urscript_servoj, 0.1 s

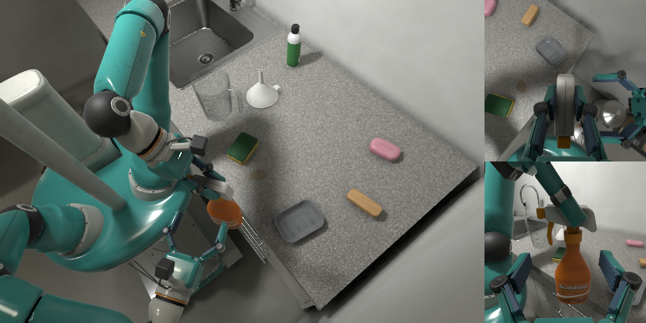R joints -26 49 85 69 87 56, 378 192 222, -60 80 -2, 80 60 1, 92. L joints -37 -15 119 -50 80 78, 357 248 272, 47 34 -82, 59 -81 0, 24. Torso joints 525. Camera 612 198 788, -44 22 -87, 59 80 -10
servoj([-0.4547, 0.8625, 1.4758, 1.2070, 1.5168, 0.9846]) # right
rq_move(11) # right
servoj([-0.6400, -0.2663, 2.0771, -0.8799, 1.3929, 1.3666]) # left
rq_move(192) # left
set_torso([0.525])

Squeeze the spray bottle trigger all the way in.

servoj([-0.4515, 0.8668, 1.4879, 1.2257, 1.5118, 0.9757]) # right
servoj([-0.6532, -0.2523, 2.0681, -0.8733, 1.4003, 1.3796]) # left
rq_move(254) # left
